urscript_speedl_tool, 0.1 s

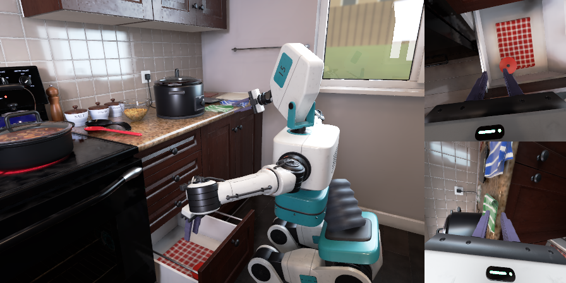R 129 297 1564, -79 33 51, 27 95 -18, 32. L -113 723 959, -19 97 13, 56 0 83, 45. Base. Camera 1226, -1 31 95, 100 3 0

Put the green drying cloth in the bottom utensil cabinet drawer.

speedl(in_tool([0.000, 0.004, 0.031, 0.13, 0.02, 0.01]), a=5) # right
rq_move(191) # right
speedl(in_tool([0.037, -0.139, -0.153, -0.04, 0.31, 0.14]), a=5) # left
rq_move(165) # left
set_base([0.000, 0.000, 0.00])
